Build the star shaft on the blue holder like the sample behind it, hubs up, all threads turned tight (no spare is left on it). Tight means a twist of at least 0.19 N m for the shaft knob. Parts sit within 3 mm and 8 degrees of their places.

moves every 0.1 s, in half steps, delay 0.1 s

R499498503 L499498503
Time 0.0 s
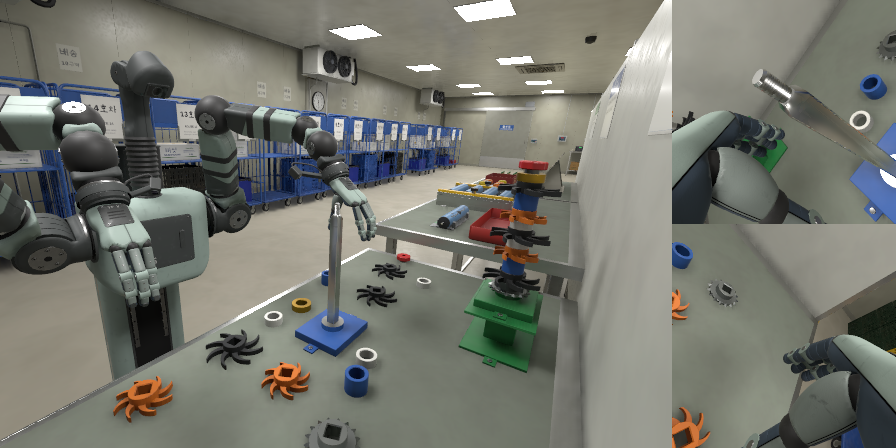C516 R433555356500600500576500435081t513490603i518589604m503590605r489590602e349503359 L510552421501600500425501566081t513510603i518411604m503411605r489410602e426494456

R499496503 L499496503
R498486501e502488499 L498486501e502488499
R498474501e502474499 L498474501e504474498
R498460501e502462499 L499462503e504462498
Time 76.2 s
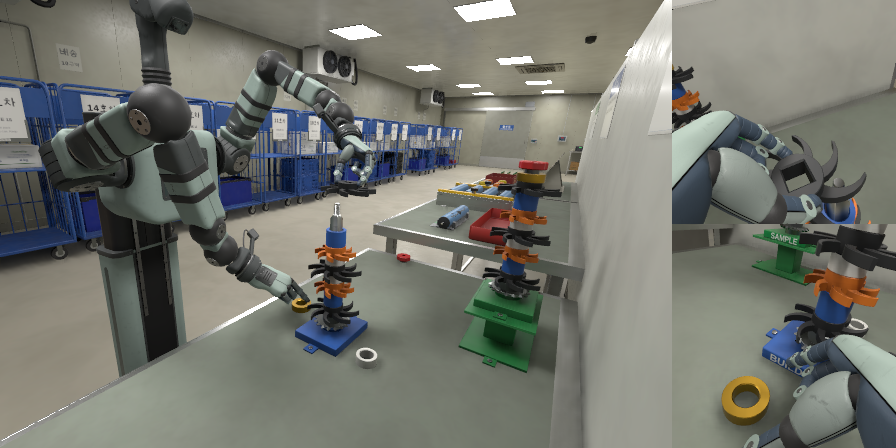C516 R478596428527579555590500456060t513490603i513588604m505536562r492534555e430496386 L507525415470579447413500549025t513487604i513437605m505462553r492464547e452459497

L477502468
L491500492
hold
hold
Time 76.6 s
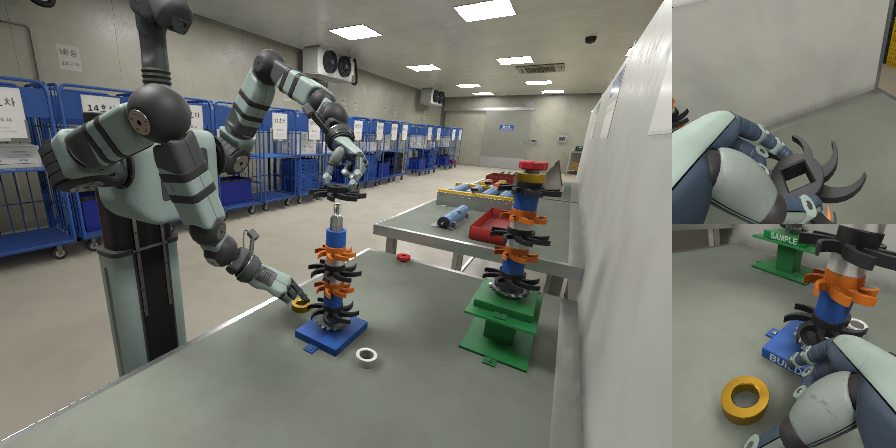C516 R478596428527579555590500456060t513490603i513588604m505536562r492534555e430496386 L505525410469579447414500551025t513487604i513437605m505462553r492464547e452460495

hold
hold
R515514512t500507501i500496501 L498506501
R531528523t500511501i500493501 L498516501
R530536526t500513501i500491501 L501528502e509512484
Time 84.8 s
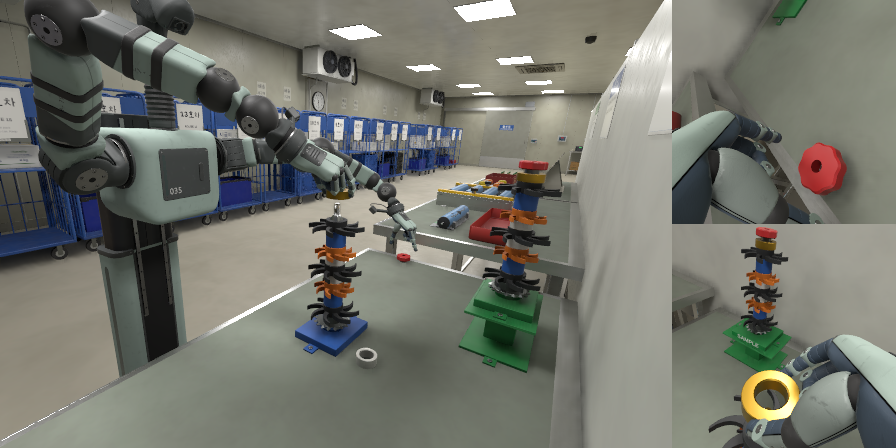C516 R504527408527579555590500456028t513513605i513569605m505538553r492536547e401465382 L563595525500600499425500566061t513511603i513411604m505463562r492467555e485517534

R493516498
R493528498
R496534499 L495498497
R496536499
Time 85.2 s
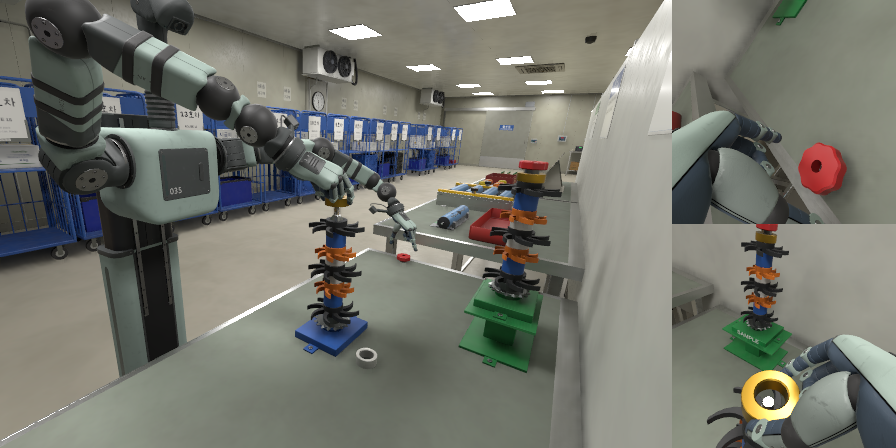C516 R503533408527579555590500456028t513513605i513569605m505538553r492536547e403467381 L563595525500600499425500566061t513511603i513411604m505463562r492467555e485516534

R496532499
R496524499
R496518501
hold
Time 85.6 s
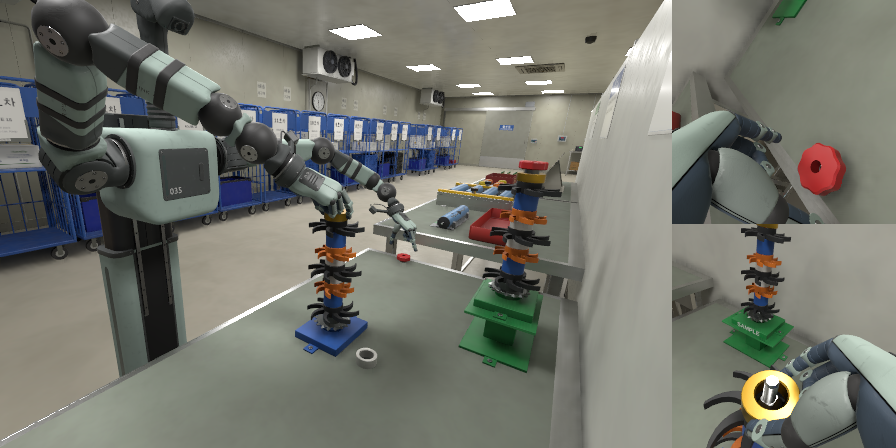C516 R503539408527579555590500456028t513513605i513569605m505538553r492536547e405469380 L563595525500600499425500566061t513511603i513411604m505463562r492467555e485516534

hold
hold
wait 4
Rt499516497
hold
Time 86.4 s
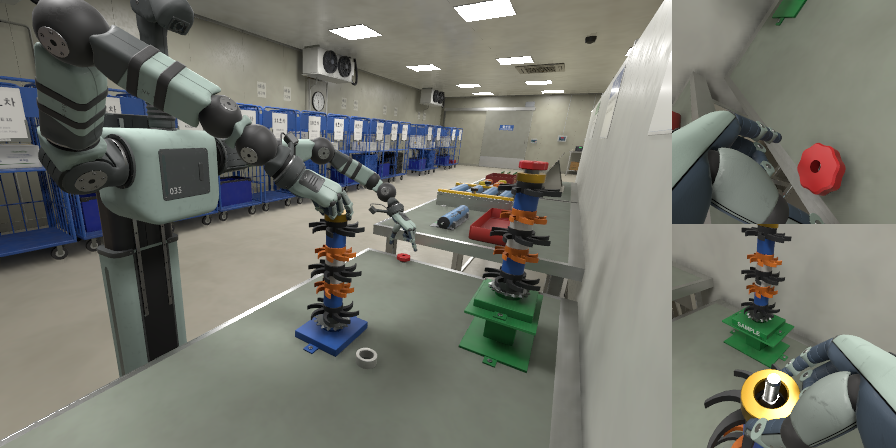C516 R503539409527579555590499456028t514513605i513569605m505538553r492536547e405469380 L563595525500600499425500566061t513511603i513411604m505463562r492467555e485517534

hold
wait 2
R495504497t500511498i501488499
R494502496t500503500i500497500
R494502494t500499500i500501500
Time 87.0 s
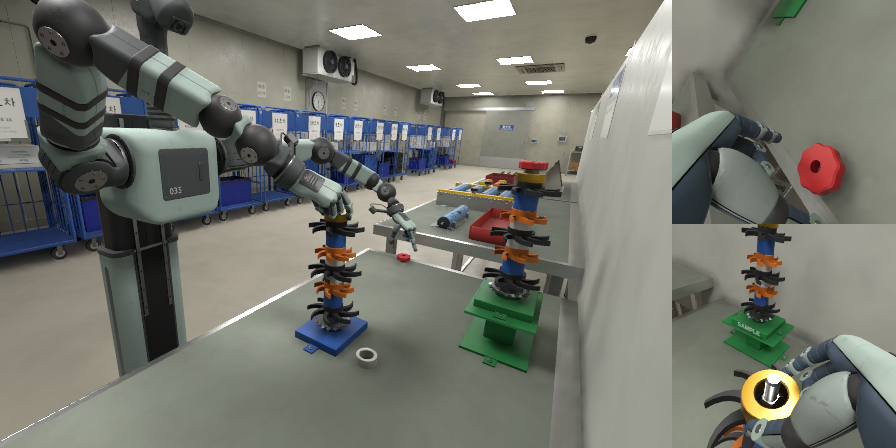C516 R503539408527579555590499456028t513512604i513569605m505538553r492536547e405469379 L563595525500600499425500566061t513511603i513411604m505463562r492467555e485516534

R492500490 L495496497
R482494470i500501500
R470488447t500499500
R455492428t500495500i500503500m500499502r500499502
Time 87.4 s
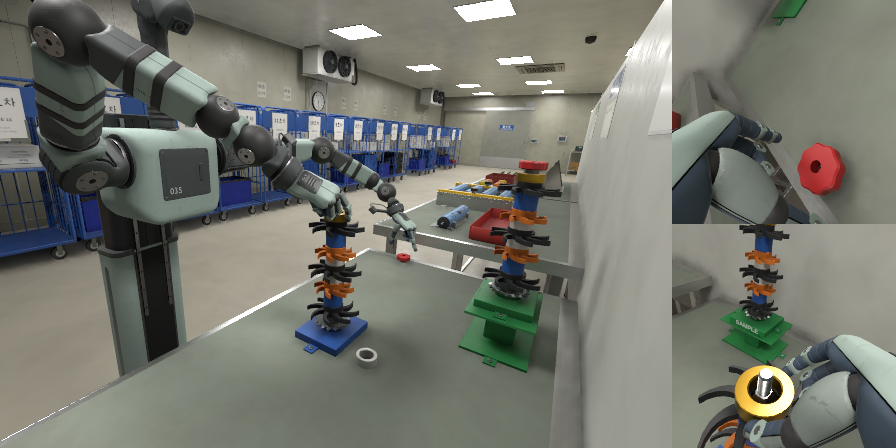C516 R501539404527579555590500456030t514511605i513570605m505538553r492536547e401469376 L563595525500600499425500566061t513511603i513411604m505463562r492467555e485516533

R443502424t499492500i500507500m500499505r500499504 L496496499502500499500
R434516429t499489500i500509500r500499504
R429530439t499489500i500511500m500500505r500499505
R426540442t500489500i500510499m500500505r500499504
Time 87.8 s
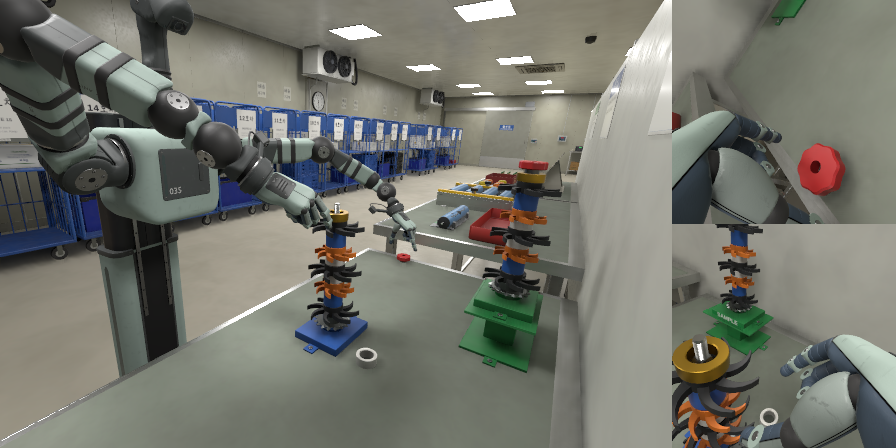C516 R489541388527579555590500456043t513502605i513579606m505537557r492535551e388471366 L563595525500600500425500566061t513511603i513411604m505463562r492467555e485516533

R427540446t500489498i500508498r500499503
R429540446r500500502
R427540444t500496499i500503499
R427540444502498499500
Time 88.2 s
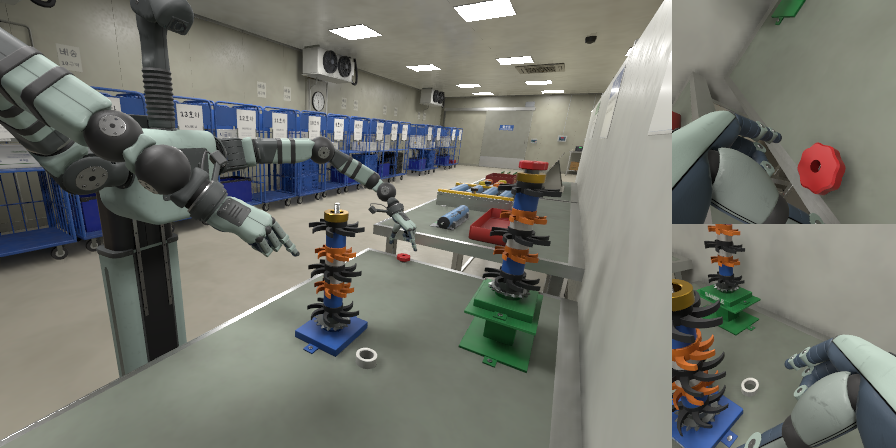C516 R474550376527579555590500456058t513490603i513585605m505537562r492534555e375477358 L563595525500600500425500566061t513511603i513411604m505463562r492467555e485516533

R429540446
R440536453
R450528464
R470516478
